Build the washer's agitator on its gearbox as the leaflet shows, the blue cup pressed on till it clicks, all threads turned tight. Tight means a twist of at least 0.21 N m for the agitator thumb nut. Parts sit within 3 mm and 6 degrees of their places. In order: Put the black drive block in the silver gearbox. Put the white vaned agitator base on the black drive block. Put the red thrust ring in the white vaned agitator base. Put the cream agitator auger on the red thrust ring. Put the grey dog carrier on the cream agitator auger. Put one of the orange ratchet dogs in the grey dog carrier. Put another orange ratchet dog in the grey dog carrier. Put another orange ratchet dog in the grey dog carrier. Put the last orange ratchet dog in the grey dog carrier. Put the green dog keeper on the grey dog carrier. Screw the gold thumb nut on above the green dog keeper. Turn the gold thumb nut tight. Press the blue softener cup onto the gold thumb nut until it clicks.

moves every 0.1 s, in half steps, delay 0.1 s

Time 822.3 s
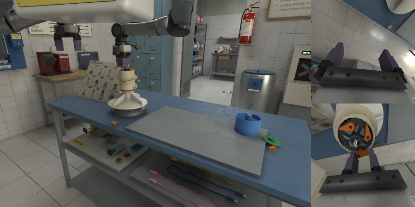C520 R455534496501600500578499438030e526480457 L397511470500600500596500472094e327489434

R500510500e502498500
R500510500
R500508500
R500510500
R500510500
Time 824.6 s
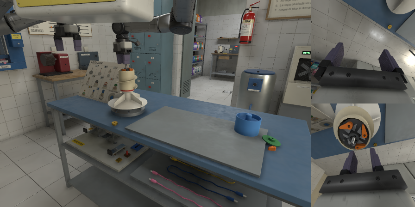C520 R459527494501600500581499441036e532477458 L396511470500600500596500472094e327489434

R555488469500484500500e565488490
R557492467498482500500e566492485
R566494461498478500500
R579494455500474500500
R588494451500472498500
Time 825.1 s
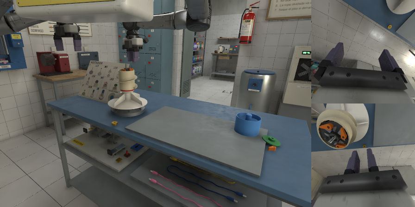C520 R476524484500600500591500457022e552475453 L397511470500600500596500472094e327489434

R594494448500470498500
R595498445498468500500e596488449
R597506445498468500500e595484443
R595516445500466500500
R594526448500464500500
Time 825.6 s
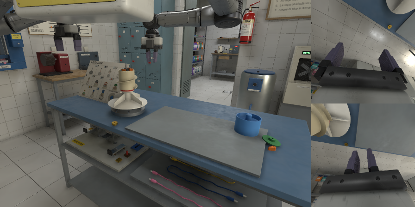C520 R502525470500600501599500486022e577472439 L397511470500600500596500472094e327489434

R590536448498466500500
R590540448498466498500
R590538448500466498500
R592538448500468500500e561486415
R592536448500470500500
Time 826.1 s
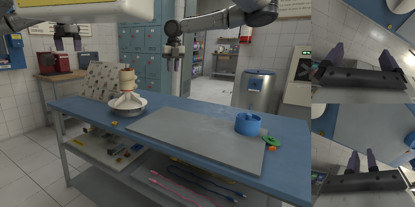C520 R526535456500600500598500518022e596471416 L397511470500600500596500472094e327489434

R590534448500470500500
R590534446500470500500
R592534446500470500500
R592534448500470498500
R592534448500472498500
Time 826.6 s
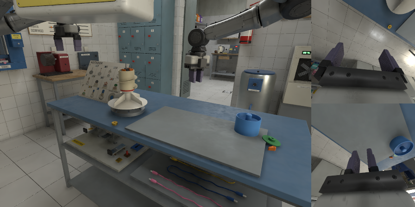C520 R551544441500600500589500545022e607467391 L397511470500600500596500472094e327489434

R592534448500470500500
R592536448500470500500
R592540448500470500500e509476431
R588540451500470500500
R588544451500470498500
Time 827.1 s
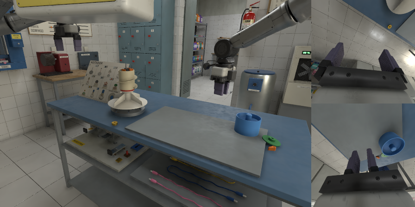C520 R576554427500600500574500567022e611461370 L397511470500600500596500472094e327489434

R586548449500470498500
R584552449500470500500
R583556454500472500500
R581560456500472498500
R579564455500470498500
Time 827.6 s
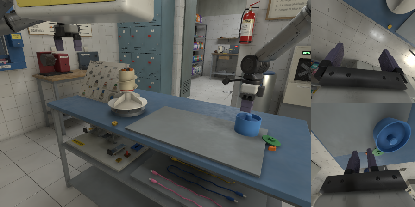C520 R598569414500600500553500585022e611461362 L397511470500600500596500472094e327489434

R577566455500470500500
R573568458500470500500
R566566463500472500500
R557560469500476500500e496530531
R541546478500482498500
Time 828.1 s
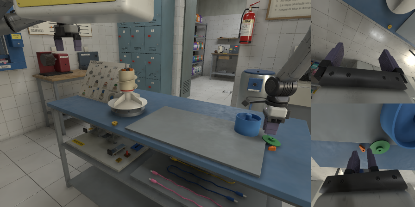C520 R617587403499600500530500595022e610468367 L397511470500600500596500472094e327489434

R526528487500488498500
R513514491
R504504497500498500500
hold
hold
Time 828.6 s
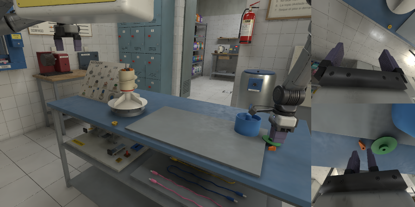C520 R621591401500600500524500597022e609471369 L397511470500600500596500472094e327489434

R500514500
R498528498
R496534499
R498530500
R502526500
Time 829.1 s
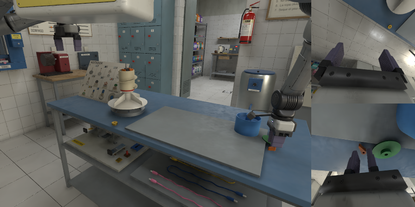C520 R620597401500600500524500597022e608476372 L397511470500600500596500472094e327489434

R500520502
R500512500
hold
hold
R500500500500500500489
hold
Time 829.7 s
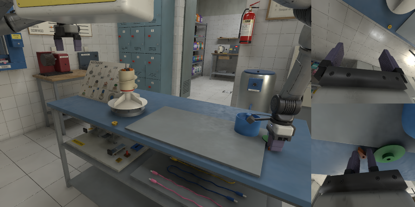C520 R620600401500600500524500597022e607478373 L397511470500600500596500472094e327489434

hold
hold
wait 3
R500498500500500500497
hold
R500500500
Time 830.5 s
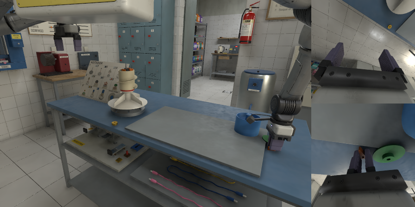C520 R620600401500600500524500597013e607478373 L397511470500600500596500472094e327489434

hold
R500498500
R500486500
R498474500
R484470501
R468476504
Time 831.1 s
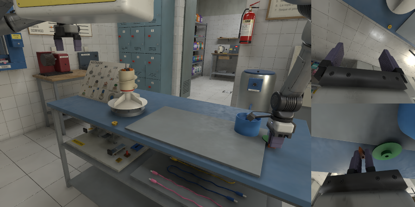C520 R619595401500600500524500597013e608474371 L397511470500600500596500472094e327489434

R454486507
R450496505
R446500506e501496504
R448502506e500500508
R460506505
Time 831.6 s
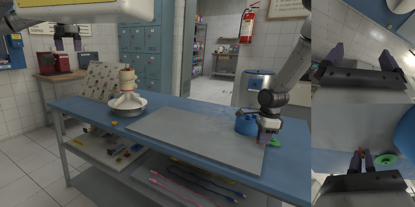C520 R606594403500600500524500597013e609472371 L397511470500600500596500472094e327489435

R472510503
R484514501
R494516499
R498510500
R500502500500500500517
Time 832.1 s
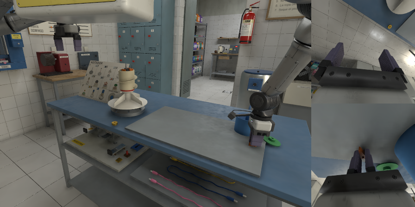C520 R602597404500600500524500597013e608475373 L397511470500600500596500472094e327489434

hold
hold
R500500500
hold
hold
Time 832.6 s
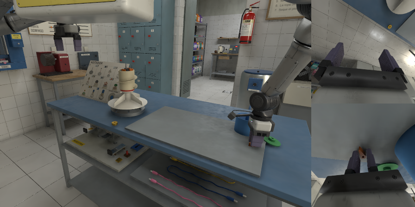C520 R602597403500600500524500597029e608475373 L397511470500600500596500472094e327489434

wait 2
R500498500
R500486500500502500500
R500474500500504500500
R500476502500508500500
R500488502500514500511
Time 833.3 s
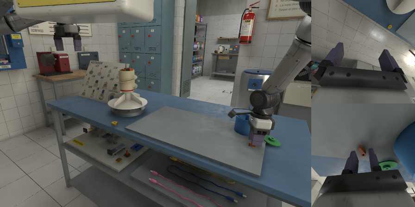C520 R602593403500600500526500596030e609472370 L397511470500600500596500472094e327489434

R498496500500520500500
R498496500500524500500
R498496502500528500500
R498496502500534500500
R496496501500538500500
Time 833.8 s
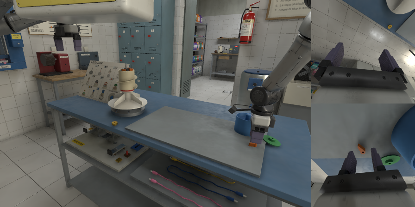C520 R602592404500600500547500588041e609472369 L397511470500600500596500472094e327489434

R498494500500538500500
R498494502500538500500
R498494502502538500500
R498496500500538500500
R498496500500538500500
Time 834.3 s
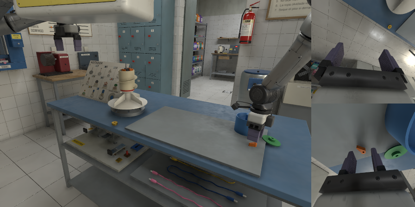C520 R601590404501600500575499566041e609472367 L397511470500600500596500472094e327489434

R496496503500538500500
R496494503500538500500
R498494502500538500500
R498496502500538500500
R498496500500538500500e501498504
